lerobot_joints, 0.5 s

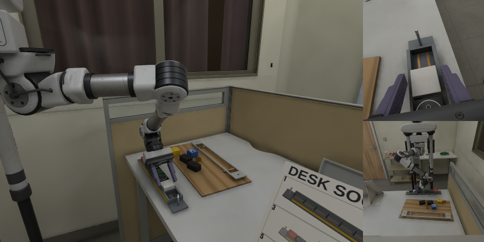R joints 33 97 -130 121 74 -102 1, 586 -62 51, 0 -75 -66, -100 0 0, 54. Torso joints 673. Base. Camera 326 -648 480, 46 84 -29, 87 -49 -1
{"j1.pos": 33.4, "j2.pos": 96.8, "j3.pos": -129.6, "j4.pos": 120.9, "j5.pos": 74.2, "j6.pos": -101.7, "j7.pos": 0.8, "grip.pos": 49, "t1.pos": 673.2, "forward.pos": 0.0, "left.pos": 0.0, "turn_left.pos": 0.0}

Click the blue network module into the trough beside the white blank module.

{"j1.pos": 33.2, "j2.pos": 100.6, "j3.pos": -125.7, "j4.pos": 123.1, "j5.pos": 71.1, "j6.pos": -98.1, "j7.pos": -10.9, "grip.pos": 49, "t1.pos": 673.3, "forward.pos": 0.0, "left.pos": 0.0, "turn_left.pos": 0.0}
